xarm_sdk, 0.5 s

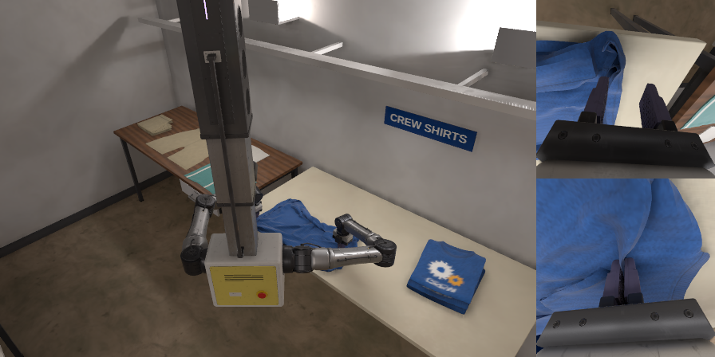R 422 -448 19, 2 3 -100, -67 -74 -4, 3. L 657 52 66, 18 16 -97, 70 67 24, 44. Base. Camera -1154 -232 1529, 83 8 -55, 5 -100 -7
right.set_servo_cartesian([422.2, -448.1, 19.0, -178.0, 0.2, -42.0])
right.set_gripper_position(30)
left.set_servo_cartesian([656.7, 51.8, 66.3, 166.1, 0.2, 133.9])
left.set_gripper_position(396)
base.move(0.0, 0.0, 0.0)

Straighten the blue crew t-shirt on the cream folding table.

right.set_servo_cartesian([417.0, -443.6, 38.2, -178.0, 0.1, -42.0])
right.set_gripper_position(0)
left.set_servo_cartesian([656.9, 52.1, 66.4, 166.1, 0.2, 133.9])
